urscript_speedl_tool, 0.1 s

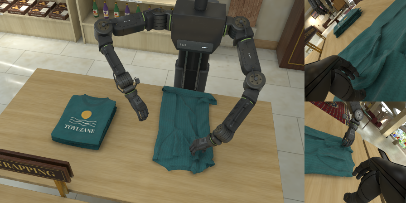R -43 1062 957, 0 100 0, 71 0 -70, 41, tips 13 12 104, 18 66 105, 3 66 105, -11 67 103, -23 69 92. L 254 1208 839, 1 100 0, 99 -1 -14, 31, tips 13 -16 104, 18 -58 105, 3 -60 105, -11 -61 103, -23 -63 92. Base. Camera 2055, 1 71 70, 100 -1 0

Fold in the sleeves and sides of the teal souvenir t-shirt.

speedl(in_tool([0.000, 0.000, 0.000, 0.00, 0.00, 0.00]), a=5) # right
rq_move(126) # right
set_thumb([0.000, 0.000, 0.000]) # right
set_index([0.000, 0.000, 0.000]) # right
set_middle([0.000, 0.000, 0.000]) # right
set_ring([0.000, 0.000, 0.000]) # right
set_little([0.000, 0.000, 0.000]) # right
speedl(in_tool([0.005, -0.012, 0.014, 0.04, 0.00, 0.00]), a=5) # left
rq_move(142) # left
set_thumb([0.000, 0.000, 0.000]) # left
set_index([0.000, 0.000, 0.000]) # left
set_middle([0.000, 0.000, 0.000]) # left
set_ring([0.000, 0.000, 0.000]) # left
set_little([0.000, 0.000, 0.000]) # left
set_base([0.000, 0.000, 0.00])
